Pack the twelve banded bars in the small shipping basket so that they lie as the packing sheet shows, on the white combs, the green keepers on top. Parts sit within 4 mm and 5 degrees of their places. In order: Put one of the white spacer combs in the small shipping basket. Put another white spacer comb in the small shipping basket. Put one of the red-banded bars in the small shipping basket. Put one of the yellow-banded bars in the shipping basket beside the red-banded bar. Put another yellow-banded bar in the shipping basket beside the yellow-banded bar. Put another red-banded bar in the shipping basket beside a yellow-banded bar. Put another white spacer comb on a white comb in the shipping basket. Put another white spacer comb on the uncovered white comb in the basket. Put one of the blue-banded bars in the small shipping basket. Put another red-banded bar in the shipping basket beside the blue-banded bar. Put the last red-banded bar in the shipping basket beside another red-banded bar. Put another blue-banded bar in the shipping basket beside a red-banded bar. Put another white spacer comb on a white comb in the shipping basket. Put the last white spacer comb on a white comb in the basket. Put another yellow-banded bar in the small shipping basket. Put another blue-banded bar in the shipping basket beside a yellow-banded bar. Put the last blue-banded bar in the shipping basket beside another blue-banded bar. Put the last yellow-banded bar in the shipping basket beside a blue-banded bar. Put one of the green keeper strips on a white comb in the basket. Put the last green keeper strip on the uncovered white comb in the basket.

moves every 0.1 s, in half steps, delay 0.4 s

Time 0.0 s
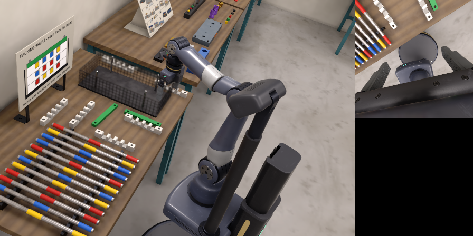C540 R540754582501600500559499581110e599699523

hold
R500496500
R500486500e500486500
R502472501e500470500
R502460501e500460500
R500452500e500458500
R500448500e500458500
R502454501e500458500
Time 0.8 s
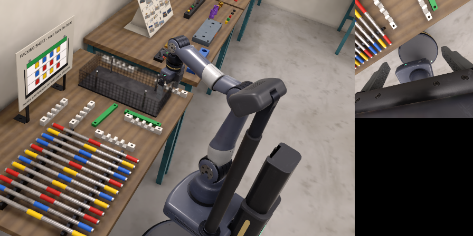C540 R540752582501600500559499581110e599698523

R503456500e500458500
R501456498e500458500
R500458500e500458500
R502460501e500458500
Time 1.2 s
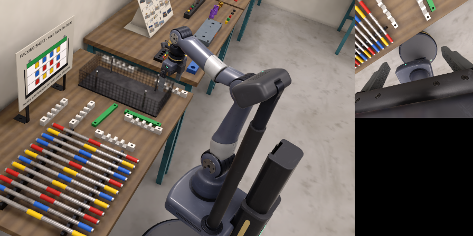C540 R540741582501600500559499581110e599689523

R502458501e500458500
R500458500e500458500
R500458500e500458500
R502460501e500458500
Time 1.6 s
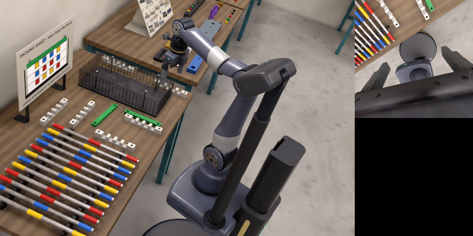C540 R540732582501600500559499581110e599680523

R502464501e500458500
R500472500e500460500
R500486500e500476500
hold
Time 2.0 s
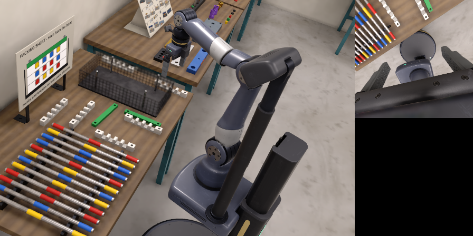C540 R540723582501600500559499581110e599671523

hold
hold
hold
R500514507500500500460
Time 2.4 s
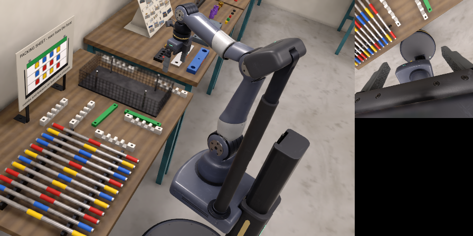C540 R540719582501600500559499581110e599663523

R498536513500500500460
R493566524500498500460
R490586532500494500460
R489598536500490500460
R491598538502490501460
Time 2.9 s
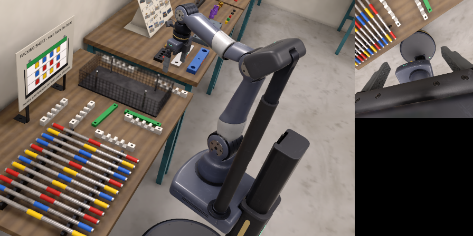C540 R540720582501600500559499581104e599664523

R489598536502490501463
R489598536500488500500
R489598536499488502500
R489600536500488503500
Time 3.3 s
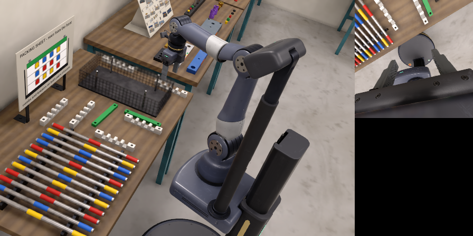C540 R538737588501600500555499583068e594664528

R489598536502488501500
R491598538502488501500
R491598538502490501500
R489598536502490501500
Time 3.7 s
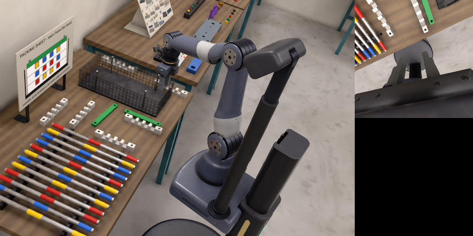C540 R535759596501600499548500588032e585666539

R490592535502490501500
R491580530
R495558521500496500500
R496536512
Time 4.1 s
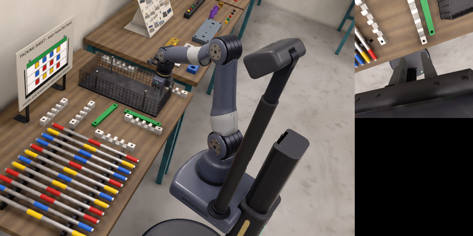C540 R533781604500600500540500592031e575672552

R499514504
R502502501
hold
hold
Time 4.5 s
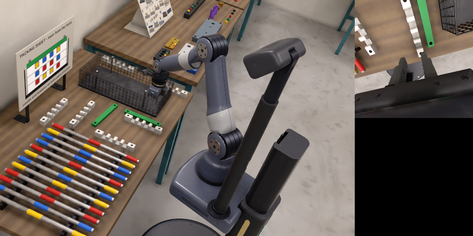C540 R530798611500600499535501594031e567680564

hold
hold
R501498498
hold
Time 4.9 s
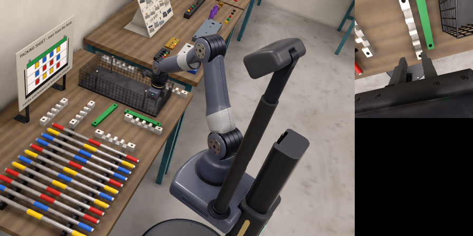C540 R530800611500600500535500594031e566681565

hold
R491512506
R478532514
R472564519
R473588518
R483596510
R494592505502500501500
R499578502
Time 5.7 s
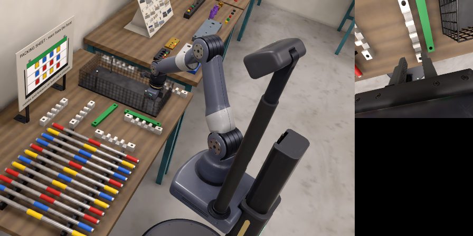C540 R528803613500600500535500594031e564684568

R503564500
R501546498
R501532498
R501516498
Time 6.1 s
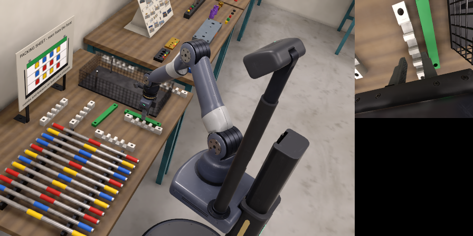C540 R523823616500600500534500594031e555697577

R503504500
hold
hold
R501498498500500500469
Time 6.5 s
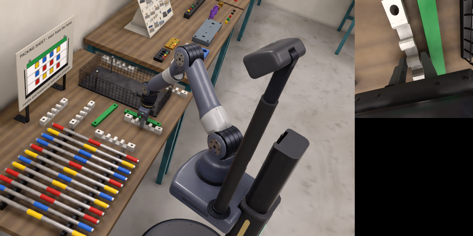C540 R523834616500600500534500594031e552704582

hold
hold
hold
R502496501
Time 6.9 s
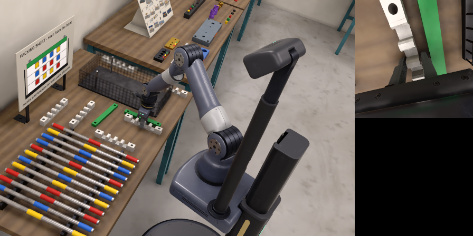C540 R524835616500600500534500594031e552705582

R502480501
R501460498
R501436498
R501424498
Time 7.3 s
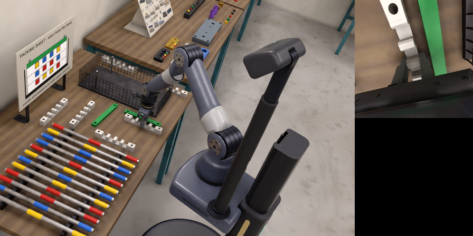C540 R524835616500600500534500594024e552705582

R501436498
R501458498
R502480501
R503494500
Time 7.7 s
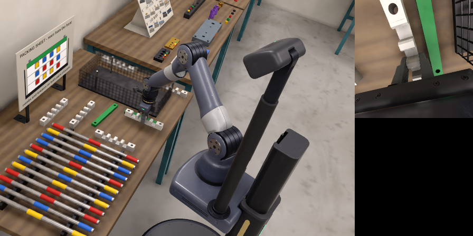C540 R523825616500600500534500594023e554699579

hold
hold
R500478500
R500458500500502500500
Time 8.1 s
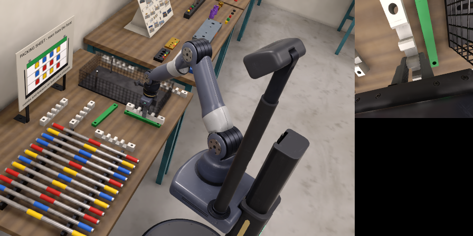C540 R524818616500600500534500594023e557693575

R503440502500514500500
R504434505500526500500
R505438506500534500500
R505448506500538500500
R506454509500538500500
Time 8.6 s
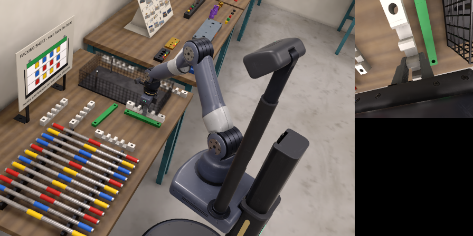C540 R523813616500600500535500594023e558691573

R506456512500538500500
R507456515500538500500
R509458519500536500500
R511460522500538500500
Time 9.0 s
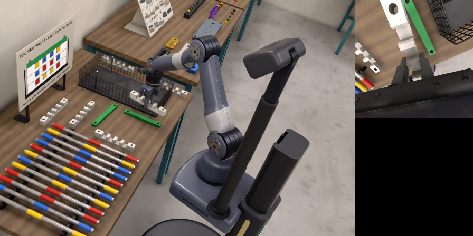C540 R524801617500600500556500583023e563685569

R513464526500538500500
R515468530500538500500
R516472533500536500500
R518478537500536500500
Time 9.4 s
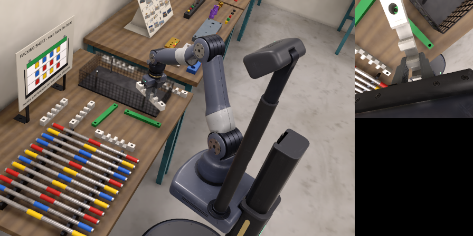C540 R525791620500600501577500563023e566682567

R518484537500538500500
R518492540500538500500
R518496540500538500500
R520498541500538500500
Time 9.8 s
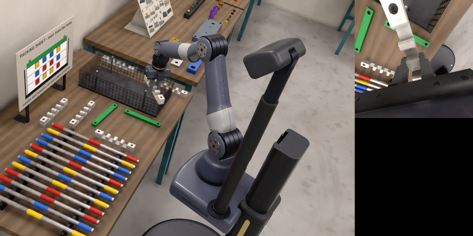C540 R528785627500600500592500539023e569682568

R519498543500538500500
R519498543500536500500
R520498541502536501500
R522498545502536501500
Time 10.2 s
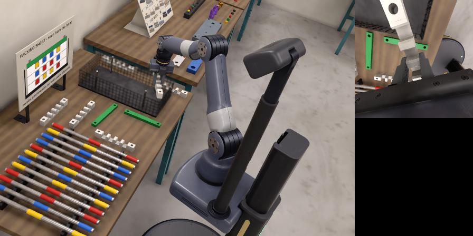C540 R532783636500600500599500511023e570684572

R524498549500534500500
R521498544500522500500
R515498530500510500500
R508498516
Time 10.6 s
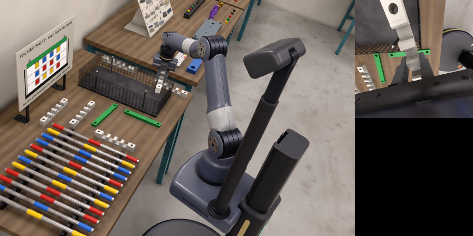C540 R536783645500600500598500483023e571688578

hold
R501498498
hold
R500498500
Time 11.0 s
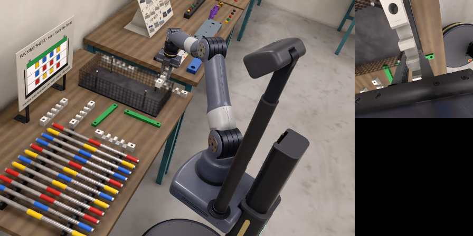C540 R540782655500600500594500466023e572693583

R489502512
R473510528
R454526548
R444542559502498501500
R452560547
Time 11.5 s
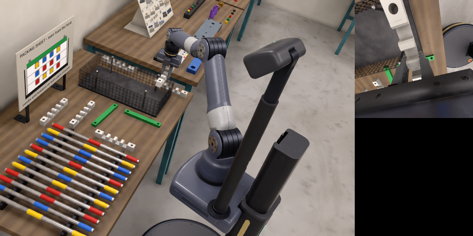C540 R540783655500600500594500465023e572693584

R469568530
R487562515
R497548505
R501536498
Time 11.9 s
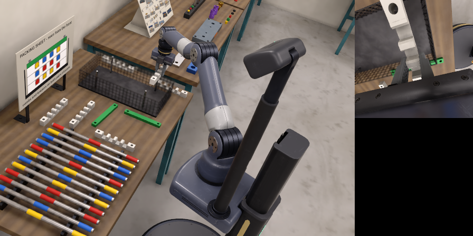C540 R531788665500600500594500466023e566706592

R502534497
R501546498
R501562498
R501572498
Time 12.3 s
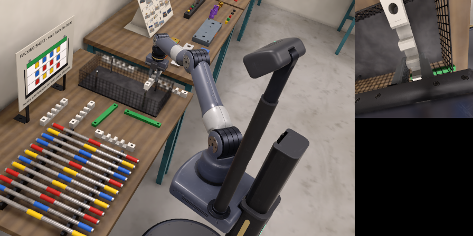C540 R527802670500600500594500466023e563717597

R501574498
R502570497
R501562498
R501546498
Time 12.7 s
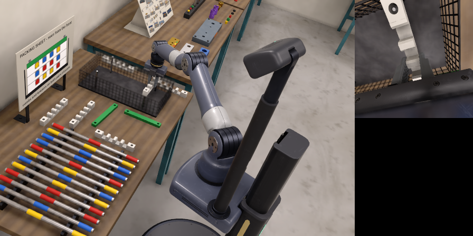C540 R527812669500600500594500466023e562722599

R501530498
R501514498
hold
hold
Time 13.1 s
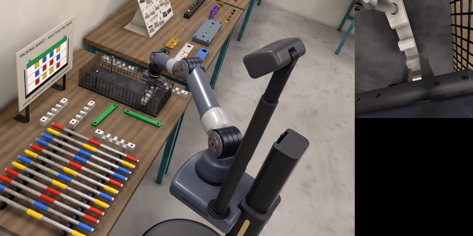C540 R527828669500600500594500466023e561731602

R503500500500500500515
R503500500500500500507
hold
hold
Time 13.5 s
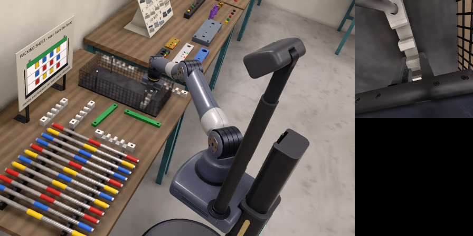C540 R527832669500600500594500466024e560734602

hold
hold
R500482497
R501462498500498500500
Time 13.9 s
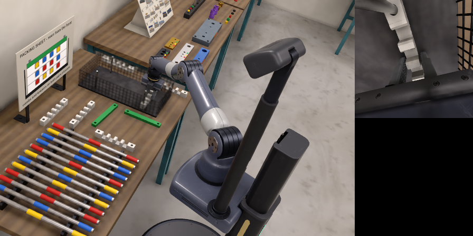C540 R527832670500600500594500466031e560734602

R503438500500494500500
R504428501500486500500
R506434499500476500500
R507448500500468500500
R509458501500466500500
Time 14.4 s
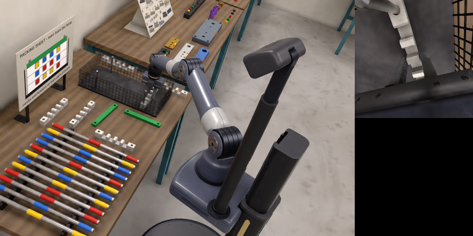C540 R527827669500600500595500467030e561732602

R510460502500464500500
R513462502500464500500
R515462503500464500500
R519466504500466500500
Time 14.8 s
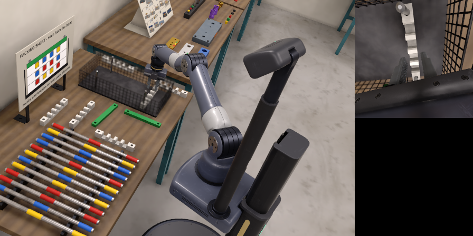C540 R528814670500600501599500486030e562724600

R524466507500466500500
R529472508500464500500
R531478507500464500500
R535482510500464500500
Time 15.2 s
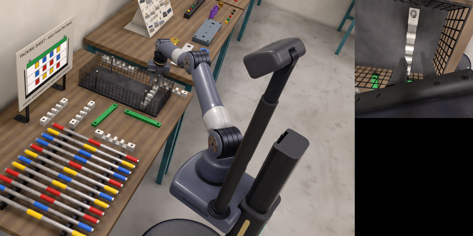C540 R531806671500600500599500513030e564719599

R539488510501464498500
R539494510501466498500
R538496509500466500500
R538498512500464500500
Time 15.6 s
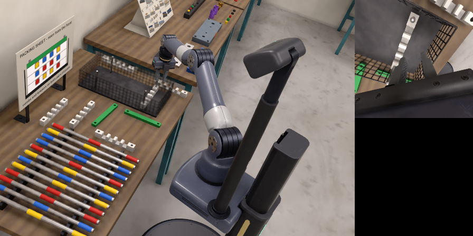C540 R537801673500600500592500539030e568716599

R538498512500464500500
R544498511500466500500
R544498511502470501500
R539498510502478501500
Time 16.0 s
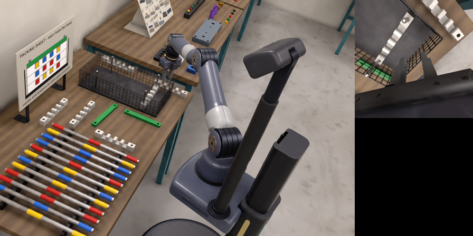C540 R545800676500600500578500562030e572715600

R529498508500488500500
R517498504
hold
hold
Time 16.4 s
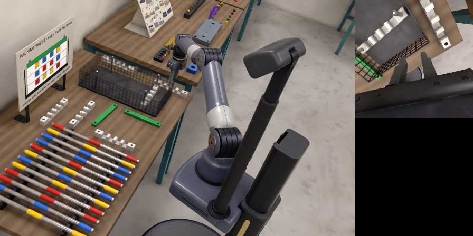C540 R554800678499600500561500579030e576715601

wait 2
B501499501
B508495505
B520486512
B532478519
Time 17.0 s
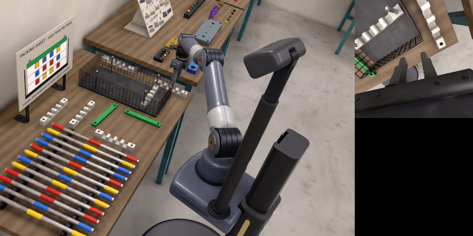C540 R557800680500600500559500581030e578716602

B539474523
B539474523
B533478519
B521486513
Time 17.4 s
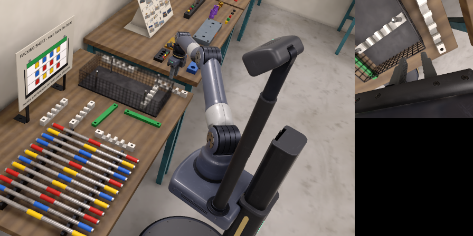C540 R551800684499600500557500582030e575715606

B510493506
R503494492 B510491507
B521482514
B533474521
